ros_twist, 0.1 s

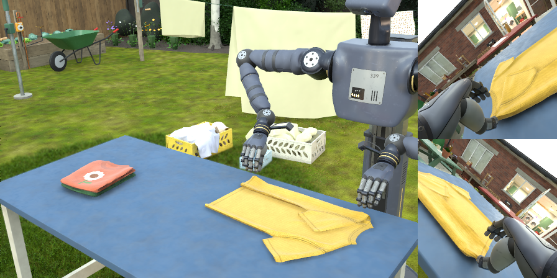R 384 -279 66, 35 12 -93, 87 32 37, 47, tips 15 16 124, 21 78 126, 4 78 125, -13 78 122, -27 80 109. L 384 144 67, 37 0 -93, -93 -1 -37, 47, tips 15 -16 124, 21 -78 125, 4 -78 125, -12 -78 122, -28 -80 109. Base. Camera 1638 676 785, -68 -64 -35, -68 74 -4

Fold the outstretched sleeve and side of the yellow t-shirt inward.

right_twist: {linear: {x: -0.006, y: 0.001, z: 0.051}, angular: {x: 0.00, y: 0.09, z: 0.00}}
right_gripper: {position: 0.047}
right_thumb: {thumb_x: 0.000, thumb_y: 0.000, thumb_z: 0.000}
right_index: {index_x: 0.000, index_y: 0.000, index_z: 0.000}
right_middle: {middle_x: 0.000, middle_y: 0.000, middle_z: 0.000}
right_ring: {ring_x: 0.000, ring_y: 0.000, ring_z: 0.000}
right_little: {little_x: 0.000, little_y: 0.000, little_z: 0.000}
left_twist: {linear: {x: -0.005, y: 0.001, z: 0.053}, angular: {x: 0.02, y: 0.06, z: 0.02}}
left_gripper: {position: 0.047}
left_thumb: {thumb_x: 0.000, thumb_y: 0.000, thumb_z: 0.000}
left_index: {index_x: 0.000, index_y: 0.000, index_z: 0.000}
left_middle: {middle_x: 0.000, middle_y: 0.000, middle_z: 0.000}
left_ring: {ring_x: 0.000, ring_y: 0.000, ring_z: 0.000}
left_little: {little_x: 0.000, little_y: 0.000, little_z: 0.000}
cmd_vel: {linear: {x: 0.000, y: 0.000}, angular: {z: 0.00}}
